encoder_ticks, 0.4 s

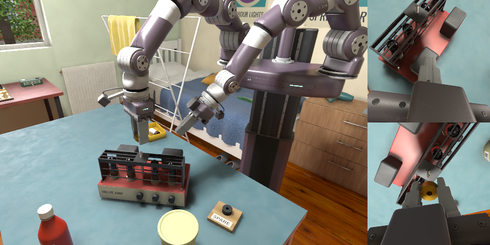R joints 15 53 12 67 0 48 -167, 557 -319 233, 0 0 -100, 47 88 0, 30. L joints -52 30 63 54 18 -13 -13, 429 -251 209, 50 -51 -70, -71 -70 1, 0. Torso joints 974. Base. Camera 1017 51 573, -80 -39 -45, -45 90 1
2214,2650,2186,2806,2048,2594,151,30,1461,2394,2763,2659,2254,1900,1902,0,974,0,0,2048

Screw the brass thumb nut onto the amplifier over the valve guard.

2215,2690,2200,2790,2048,2555,150,14,1461,2393,2764,2660,2254,1899,1902,0,974,0,0,2048
